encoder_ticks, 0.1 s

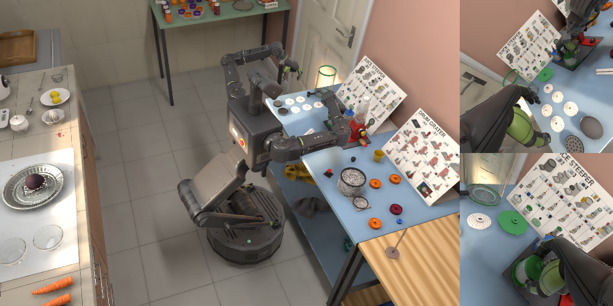R joints 90 11 -89 79 -124 74 -113, 587 30 71, 0 1 -100, 100 9 0, 46, tips 15 16 124, 24 77 125, 6 77 125, -10 43 56, -22 42 51. L joints 96 74 -70 112 91 -78 16, 451 311 206, 0 1 -100, -92 39 0, 71, tips 15 -4 125, 23 -89 125, 6 -90 125, -10 -40 66, -21 -39 60. Torso joints 264. Base. Camera -753 -1244 1569, 32 62 -72, 89 -45 0
3070,2178,1037,2952,641,2895,765,46,15,16,124,24,77,125,6,77,125,-10,43,56,-22,42,51,3145,2892,1256,3318,3086,1156,2227,71,15,-4,125,23,-89,125,6,-90,125,-10,-40,66,-21,-39,60,264,0,0,2048

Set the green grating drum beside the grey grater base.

3067,2178,1035,2950,638,2891,765,31,17,46,117,22,61,122,6,61,121,-11,43,56,-22,42,51,3145,2892,1256,3318,3086,1157,2227,71,15,-3,125,24,-90,125,6,-90,125,-10,-41,66,-21,-39,60,264,0,0,2048
